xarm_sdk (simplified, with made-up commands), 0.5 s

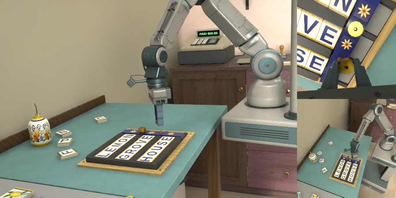R 338 366 65, 0 0 -100, 64 -77 1, 26. Base. Camera -225 1309 398, 52 -82 -22, -85 -52 -8
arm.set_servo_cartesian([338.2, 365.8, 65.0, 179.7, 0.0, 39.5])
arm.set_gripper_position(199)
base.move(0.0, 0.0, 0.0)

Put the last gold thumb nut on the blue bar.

arm.set_servo_cartesian([328.0, 378.1, 57.5, 180.2, -0.2, 43.5])
arm.set_gripper_position(0)
base.move(-0.1, 0.0, 0.0)
